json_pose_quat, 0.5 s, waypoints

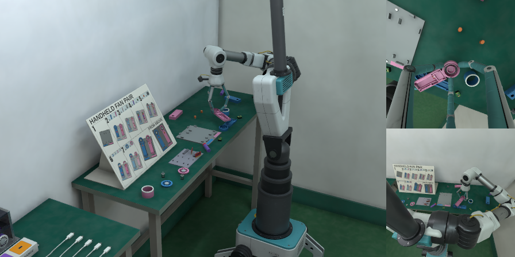R 435 -222 61, 1 0 -100, -3 -100 0, 42, tips 0 -26 199, 25 14 199, -24 14 199. Base. Camera -625 1849 1097, 45 -78 -44, -87 -50 0
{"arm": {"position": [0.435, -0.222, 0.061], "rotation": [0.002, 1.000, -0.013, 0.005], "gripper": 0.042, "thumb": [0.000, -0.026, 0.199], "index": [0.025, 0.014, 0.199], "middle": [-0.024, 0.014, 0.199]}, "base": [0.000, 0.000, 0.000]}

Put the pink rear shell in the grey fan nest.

{"arm": {"position": [0.465, -0.113, 0.061], "rotation": [0.001, 0.981, 0.193, 0.007], "gripper": 0.028, "thumb": [0.000, -0.017, 0.197], "index": [0.012, 0.007, 0.196], "middle": [-0.011, 0.008, 0.195]}}
